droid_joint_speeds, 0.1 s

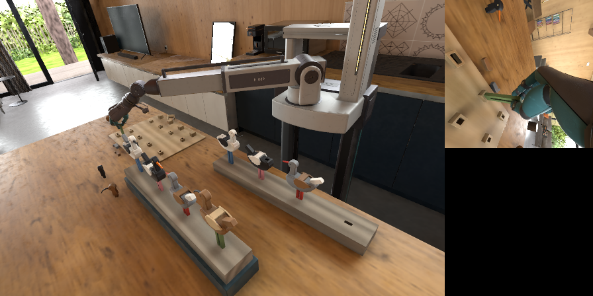R joints 49 90 260 6 -41 -58, 636 -674 1036, -6 -58 -81, 99 -11 0, 5, tips 15 36 122, 24 57 122, 7 56 123, -8 30 72, -16 31 62. Torso joints 709. Base. Camera 1049 469 1541, -58 -61 -54, -67 74 -11

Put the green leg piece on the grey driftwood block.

[-0.01, 0.09, 0.001, -0.02, -0.09, 0.02, 1.00, 0.000, -0.014, 0.011, 0.000, 0.000, 0.000, 0.000, 0.000, 0.000, 0.001, -0.003, -0.011, 0.000, 0.000, 0.000, 0.000, 0.000, 0.000, 0.00]
